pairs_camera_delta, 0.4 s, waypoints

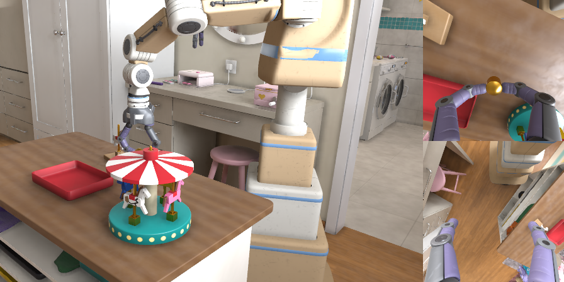R -51 -376 1479, -5 95 30, -13 29 -95, 126, tips 0 -74 146, 0 74 147. L -213 43 1126, -4 96 29, 96 12 -27, 21, tips 0 20 130, 0 -18 130. Base. Camera 1177, 5 -95 -30

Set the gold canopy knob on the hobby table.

R: position x=+0 y=+0 z=+1 rotation rx=-0.1 ry=+0.0 rz=-0.1 | L: position x=-17 y=+43 z=+60 rotation rx=-0.3 ry=+6.5 rz=+2.5 grip=-16 thumb thumb_x=+0 thumb_y=-8 thumb_z=-3 index index_x=+0 index_y=+12 index_z=-6 | base forward=+0 left=+0 turn_left=+0.0
